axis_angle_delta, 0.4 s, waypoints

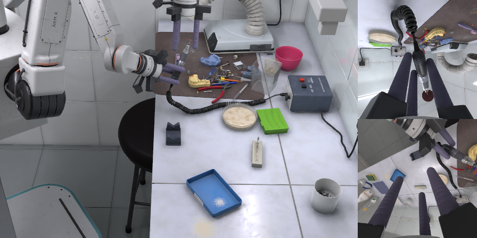R 538 -228 307, -17 -20 -96, 13 96 -23, 62. L 572 -155 139, 85 -7 -52, -2 99 -15, 38. Camera -247 -1356 1153, 44 63 -64, 83 -55 3

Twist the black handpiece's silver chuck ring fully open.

right position: 1.9 4.8 0.8; rotation: -0.68 0.55 -0.49 3.9; gripper: 5.4
left position: -2.5 -1.6 1.2; rotation: 0.24 -0.78 -0.57 16.6; gripper: 2.9
